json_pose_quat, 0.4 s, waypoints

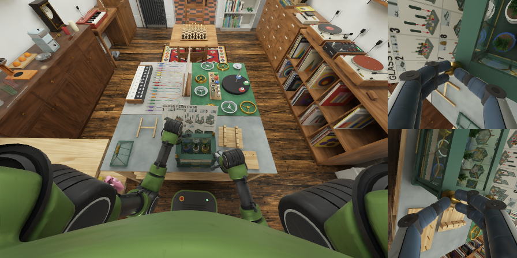R 353 -122 225, 56 26 -79, 71 35 62, 6, tips 0 -11 144, 12 12 146, -12 11 145. L 503 127 227, 62 6 -78, -78 -8 -62, 5, tips 0 11 144, 12 -10 146, -12 -12 146. Base. Camera 96 3 986, 51 3 -86, 5 -100 0
{"right": {"position": [0.353, -0.122, 0.225], "rotation": [0.176, 0.502, 0.801, 0.274], "gripper": 0.006, "thumb": [0.000, -0.011, 0.144], "index": [0.012, 0.012, 0.146], "middle": [-0.012, 0.011, 0.145]}, "left": {"position": [0.503, 0.127, 0.227], "rotation": [0.243, -0.701, 0.633, -0.221], "gripper": 0.005, "thumb": [0.000, 0.011, 0.144], "index": [0.012, -0.010, 0.146], "middle": [-0.012, -0.012, 0.146]}, "base": [0.000, 0.000, 0.000]}

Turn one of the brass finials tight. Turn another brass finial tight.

{"right": {"position": [0.354, -0.112, 0.225], "rotation": [0.281, 0.812, 0.483, 0.167], "gripper": 0.003, "thumb": [0.000, -0.010, 0.143], "index": [0.012, 0.010, 0.145], "middle": [-0.012, 0.010, 0.145]}, "left": {"position": [0.509, 0.135, 0.225], "rotation": [0.127, -0.361, 0.874, -0.300], "gripper": 0.000, "thumb": [0.000, 0.008, 0.143], "index": [0.012, -0.010, 0.145], "middle": [-0.012, -0.008, 0.145]}}
